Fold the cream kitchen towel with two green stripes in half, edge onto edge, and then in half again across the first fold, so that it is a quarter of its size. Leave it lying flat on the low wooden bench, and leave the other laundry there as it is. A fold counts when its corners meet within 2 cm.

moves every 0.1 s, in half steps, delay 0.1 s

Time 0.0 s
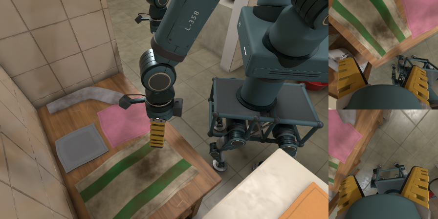C549 R493610442500600500515500599087e538495471 L496607333500600500516500599087e542488343

hold
R500506500 L500506500
R500518500e500518500 L500518500e500518500
R500530500e502530501 L500530500e502530501
R500530500e502532501 L500530500e503532499
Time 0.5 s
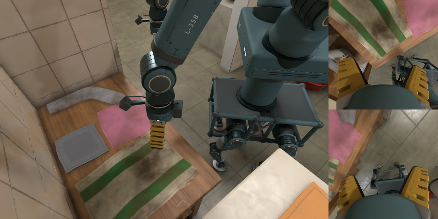C549 R493612442500600500515500599087e537496471 L496610333500600500516500599087e541490343

R500514500e502516501 L500514500e502516501
L500504500
hold
hold
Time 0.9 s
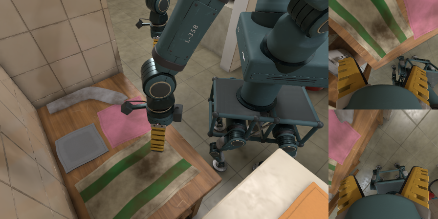C549 R493615442500600500515500599087e538500471 L496613333500600500516500599087e542494343

hold
L494504499501490498500
L486508501504478498494
L476514502507462497500
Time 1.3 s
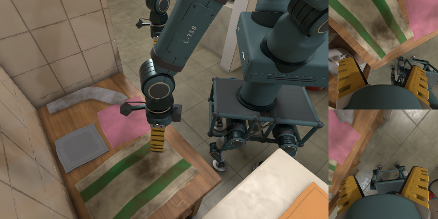C549 R493615442500600500515500599087e538500471 L495614333501600501508499600087e540495344

L469516500507446497490
L465518500508434495500
L464518501510432495495
L464518501510430495500
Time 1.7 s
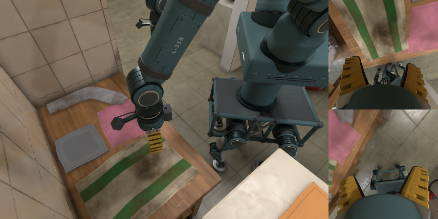C549 R493615442500600500515500599087e538500471 L488617333502600508466494594074e535501344

L467518501510428495495
L467518501509430496500
L467518501509430496496
L468516502510430495500
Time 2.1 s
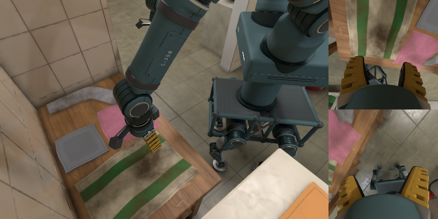C549 R493615442500600500515500599087e538500471 L481621333500599516424490564067e530507345

L468516502510430495495
L469516500510428495500
L468518502510428495495
L467516501509428496500
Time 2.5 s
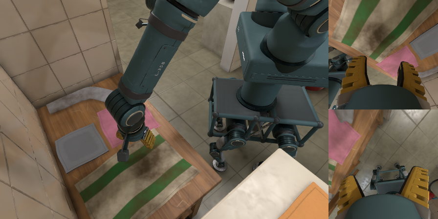C549 R493615442500600500515500599087e538500471 L475624334496598521403491524060e528511345

L467518501509430496494
L465518500510430495500
L464520501510430495494
L462518500508432495500
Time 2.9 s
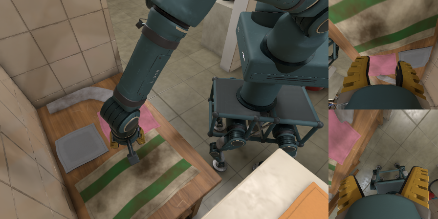C549 R493615442500600500515500599087e538500471 L467628334487596524405495468051e523518348

L464518501508438495497
L472514499507452497500
L481510500505468499500
L491504499503484499500
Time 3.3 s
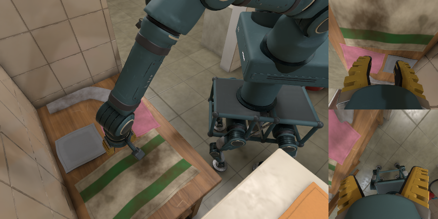C549 R493615442500600500515500599087e538500471 L461631334482596523421500438049e521522350

L497502501
hold
hold
L510512499497500498500
L524528496491500495509
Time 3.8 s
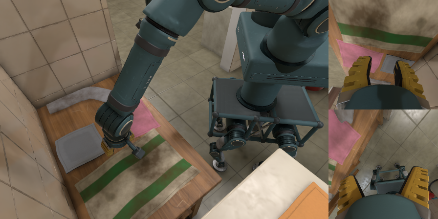C549 R493615442500600500515500599087e538500471 L461631334481596523424501435049e520523350

L542550493487500490500
L555564491485500486518
L566576491482500484500
L566578491480500483521
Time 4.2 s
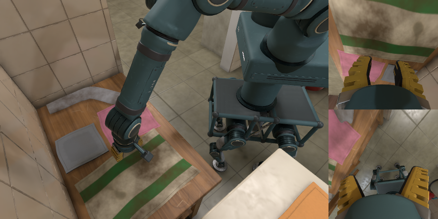C549 R493615442500600500515500599087e538500471 L470642333489598514424500435061e517527353

L563580489480500483500
L553576490483500485500
L535564493489500491500
L515552498
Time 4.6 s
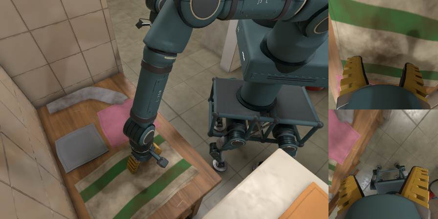C549 R493615442500600500515500599087e538500471 L481657331498600502424500435074e514535357

L503540499
L502534501
L500518500
hold
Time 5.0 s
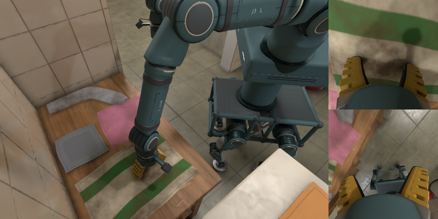C549 R493615442500600500515500599087e538500471 L483665330500600500424500435075e513542357

hold
L501514503500500500497
hold
L502510501
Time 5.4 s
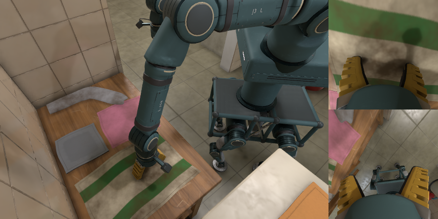C549 R493615442500600500515500599087e538500471 L483665330500600500424500435075e513542357

L503504502
L513504506500502500500
L527504509500504500500
L542504512500504500500
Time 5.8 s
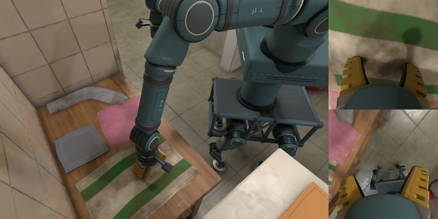C549 R493615442500600500515500599087e538500471 L484665331500600500423500436075e513542357

L549504511500506500500
L551504512500506500500
L553504513500506500500
L553504516500506500500
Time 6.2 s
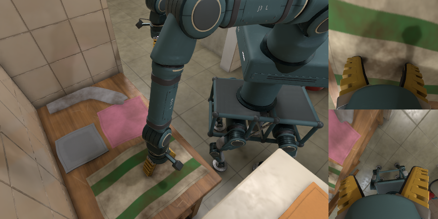C549 R493615442500600500515500599087e538500471 L494665333500600500421500439074e515537354

L553504513500506500500
L547504512500506500500
L536504510500506500500
L522504506
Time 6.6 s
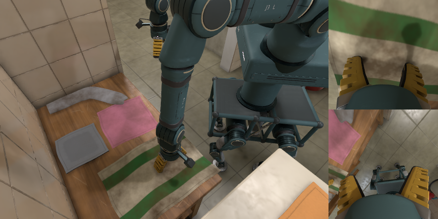C549 R493615442500600500515500599087e538500471 L504665336500600500418500442074e518534348

L510504503
hold
hold
L503490502
L509474505
